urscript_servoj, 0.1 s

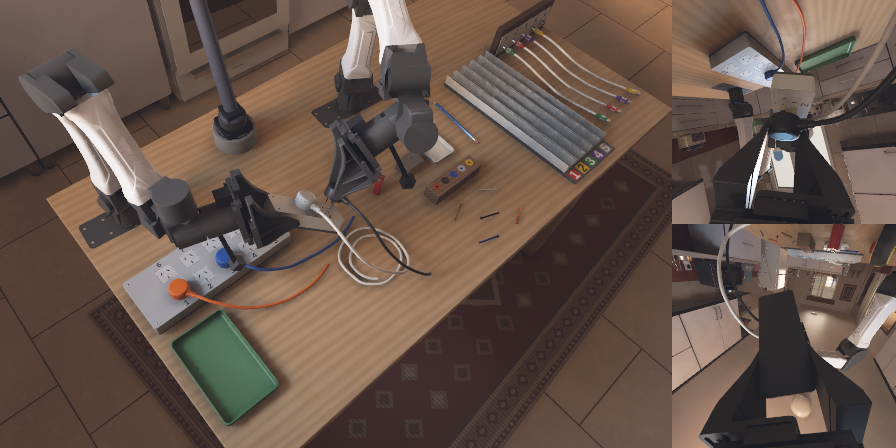R joints 12 -8 154 -66 27 -9, 352 -84 980, 25 97 8, -92 26 -31, 55. L joints 27 10 90 54 33 -87, 367 12 998, -17 -86 -49, 83 -39 40, 36. Camera 783 -365 1761, -40 37 -84, 60 80 6
servoj([0.2165, -0.1449, 2.6932, -1.1456, 0.4715, -0.1654]) # right
rq_move(69) # right
servoj([0.4673, 0.1681, 1.5778, 0.9397, 0.5726, -1.5237]) # left
rq_move(131) # left

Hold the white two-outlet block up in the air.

servoj([0.2205, -0.1521, 2.6943, -1.1541, 0.4707, -0.1654]) # right
rq_move(104) # right
servoj([0.4730, 0.1690, 1.5774, 0.9397, 0.5726, -1.5235]) # left
rq_move(165) # left
